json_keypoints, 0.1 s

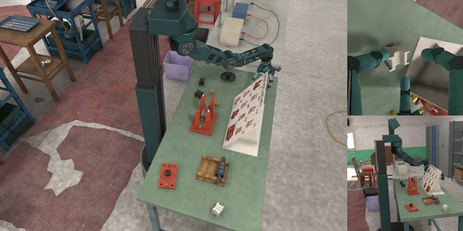R 568 217 71, -1 -56 -83, -34 -78 52, 61, tips 0 -39 152, 34 19 152, -33 19 152. Base. Camera 250 -1124 1233, -13 65 -75, 98 18 -2
{"arm": {"points": [569.1, 284.1, 170.3, 581.9, 249.0, 49.4, 554.6, 186.0, 91.7], "thumb": [0.0, -38.6, 152.2], "index": [33.7, 19.5, 152.1], "middle": [-33.1, 19.1, 152.3]}, "base": [0.0, 0.0, 0.000]}

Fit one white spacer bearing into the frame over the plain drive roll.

{"arm": {"points": [569.0, 283.9, 170.6, 581.9, 249.1, 49.5, 554.5, 185.7, 91.9], "thumb": [0.0, -38.5, 152.2], "index": [33.3, 19.8, 152.1], "middle": [-32.9, 19.0, 152.3]}}
